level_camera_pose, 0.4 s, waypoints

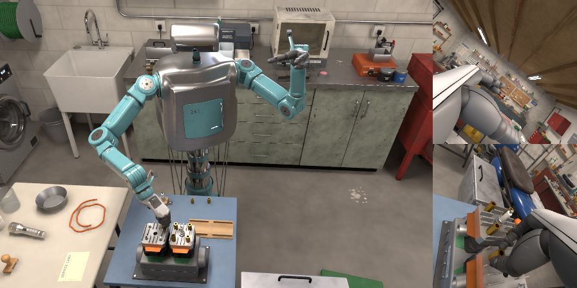R -203 1030 806, 0 100 0, 75 0 -66, 7, tips 17 32 124, 16 62 125, 7 45 70. L 222 463 1017, -80 -5 -60, -59 27 76, 96, tips 15 12 123, 21 -106 124, 4 -106 125. Base. Camera 2015, 0 62 78, 100 0 0
R449758452500600500575500434007t500500500i500500500m500500500 L556616504420495440441527576096t500500500i500500500m500500500 B500500500

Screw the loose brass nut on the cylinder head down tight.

R449758451500600500575500434000t486506499i513494499m500500499
